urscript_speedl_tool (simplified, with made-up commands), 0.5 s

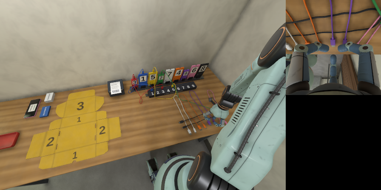R 459 688 278, 3 99 -17, 96 -8 -28, 26, tips 0 -21 132, 18 11 132, -18 10 133. Base. Camera 1509, 0 82 58, 100 0 0

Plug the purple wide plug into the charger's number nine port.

speedl(in_tool([0.008, -0.007, 0.050, -0.01, 0.01, -0.06]), a=5)
rq_move(209)
set_thumb([0.000, 0.000, 0.000])
set_index([0.000, 0.000, 0.000])
set_middle([0.000, 0.000, 0.000])
set_base([0.000, 0.000, 0.000])
